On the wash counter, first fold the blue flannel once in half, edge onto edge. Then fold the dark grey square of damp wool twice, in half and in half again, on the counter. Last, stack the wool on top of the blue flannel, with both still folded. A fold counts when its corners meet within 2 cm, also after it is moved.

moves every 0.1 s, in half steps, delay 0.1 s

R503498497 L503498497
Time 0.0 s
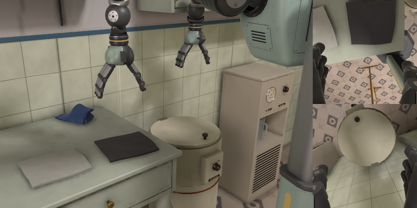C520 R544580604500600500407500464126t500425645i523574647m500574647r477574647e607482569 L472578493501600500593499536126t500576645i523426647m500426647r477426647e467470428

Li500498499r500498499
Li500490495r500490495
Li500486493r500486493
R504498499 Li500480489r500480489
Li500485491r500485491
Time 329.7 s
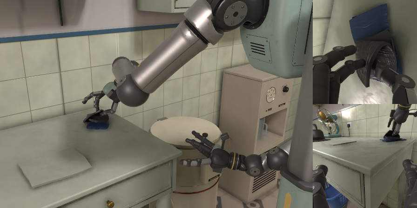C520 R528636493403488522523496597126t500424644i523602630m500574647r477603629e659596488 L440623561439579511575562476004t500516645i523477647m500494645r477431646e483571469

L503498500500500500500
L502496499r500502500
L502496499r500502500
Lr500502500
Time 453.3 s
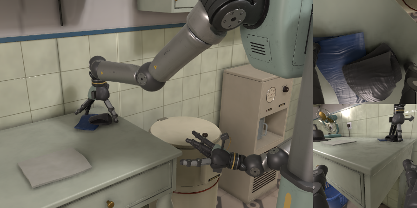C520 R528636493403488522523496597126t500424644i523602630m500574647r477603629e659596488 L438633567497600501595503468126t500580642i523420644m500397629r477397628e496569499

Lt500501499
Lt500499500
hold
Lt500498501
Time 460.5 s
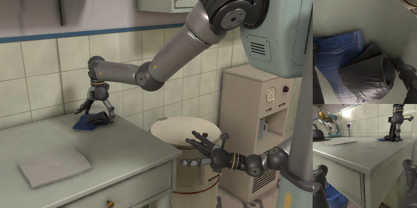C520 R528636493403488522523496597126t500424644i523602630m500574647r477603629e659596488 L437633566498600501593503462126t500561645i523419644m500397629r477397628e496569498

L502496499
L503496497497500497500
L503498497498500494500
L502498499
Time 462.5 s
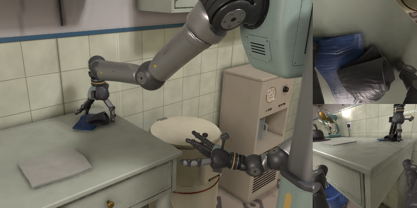C520 R528636493403488522523496597126t500424644i523602630m500574647r477603629e659596488 L438633567498600501595502468126t500564646i523419644m500397629r477397628e496568499

Lt500505501
Lt500509499
Lt500511497
Lt500512496
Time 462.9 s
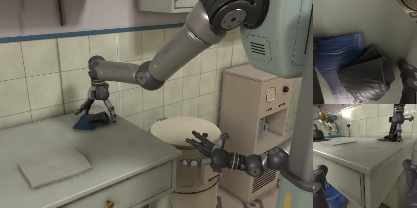C520 R528636493403488522523496597126t500424644i523602630m500574647r477603629e659596488 L438633567498600501595502468126t500572646i523419644m500397629r477397628e496568499

Lt500506498
Lt500501499
Lt500498501
Lt500498501
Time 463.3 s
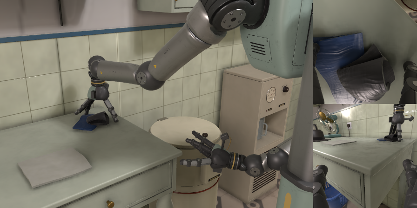C520 R528636493403488522523496597126t500424644i523602630m500574647r477603629e659596488 L438633567498600501595502468126t500577644i523419644m500397629r477397628e496568499

hold
L502498499
L502496499
L503492497
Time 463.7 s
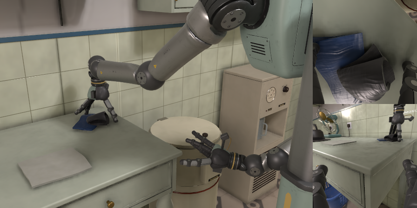C520 R528636493403488522523496597126t500424644i523602630m500574647r477603629e659596488 L438633567498600501595502468126t500576645i523419644m500397629r477397628e496568499

L504488499
L503488500
hold
hold
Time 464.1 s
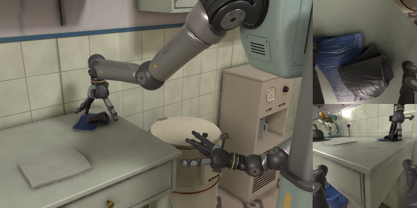C520 R528636493403488522523496597126t500424644i523602630m500574647r477603629e659596488 L438631567499600500595501468126t500576645i523420644m500397629r477397628e496568500

L503496497
hold
hold
L502484499
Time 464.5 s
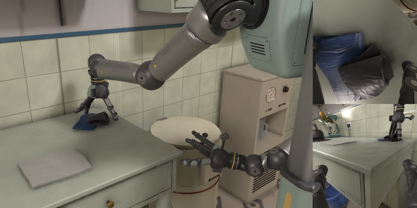C520 R528636493403488522523496597126t500424644i523602630m500574647r477603629e659596488 L438631567499600500595501468126t500576645i523420644m500397629r477397628e496568500

L503472500
L504466499
L504466499
L503466500
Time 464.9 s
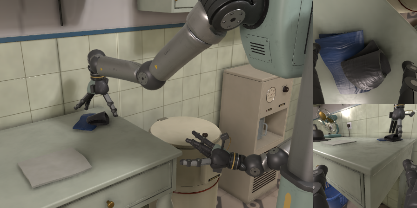C520 R528636493403488522523496597126t500424644i523602630m500574647r477603629e659596488 L438626567499600501595501468126t500576645i523420644m500397629r477397628e497568500

L503466500
L503466497
L502468499
L502478499
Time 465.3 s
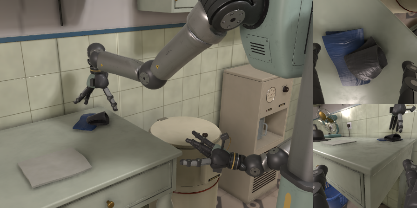C520 R528636493403488522523496597126t500424644i523602630m500574647r477603629e659596488 L438619567499600500595501468126t500576645i523420644m500397629r477397628e498568501

hold
L504498499
hold
L504498499501500502500
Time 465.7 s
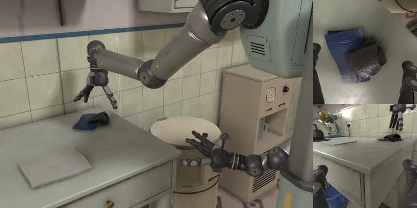C520 R528636493403488522523496597126t500424644i523602630m500574647r477603629e659596488 L438617567499600500595501468126t500576645i523420644m500397629r477397628e498568502

hold
Li500487492r500505504
L502496499i500483490r500510509
Li500484489
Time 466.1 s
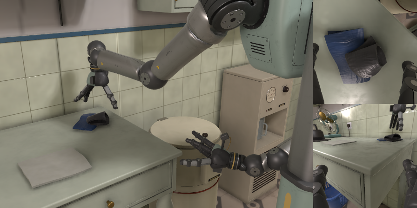C520 R528636493403488522523496597126t500424644i523602630m500574647r477603629e659596488 L438617567498600501595502468126t500576645i523415641m500397629r477400632e499568502

Li500486489
Lr500504503
Lr500504503
hold
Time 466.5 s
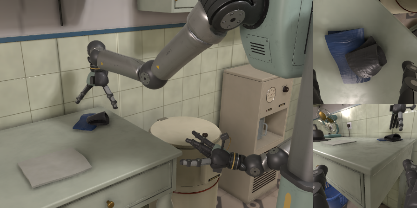C520 R528636493403488522523496597126t500424644i523602630m500574647r477603629e659596488 L438617567498600501595502468126t500576645i523398629m500397629r477408638e498568502

Lr500501500
Lr500499499
Lr500497498
Lr500494496
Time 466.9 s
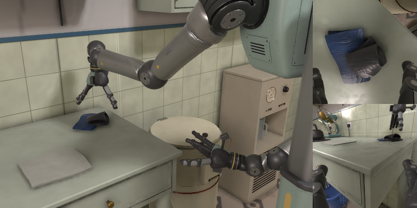C520 R528636493403488522523496597126t500424644i523602630m500574647r477603629e659596488 L438617567498600501595502468126t500576645i523397628m500397629r477412640e498568502

Lr500495496
Lr500498499
L500498497500494500500r500502501
L499498496500480500500r500505503
